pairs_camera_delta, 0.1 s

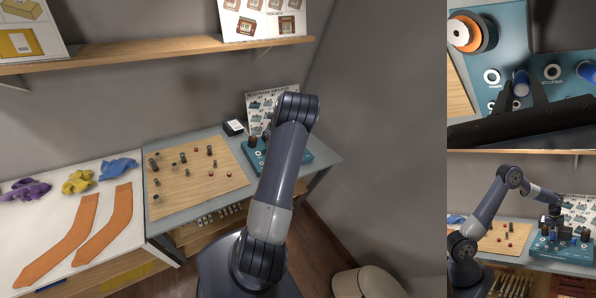R 261 -23 865, -3 66 75, 88 -35 34, 28. Base. Camera 1567, 0 -70 -72

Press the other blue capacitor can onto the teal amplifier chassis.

position x=-2 y=+1 z=+0 grip=-11 | base forward=+0 left=+0 turn_left=+0.0
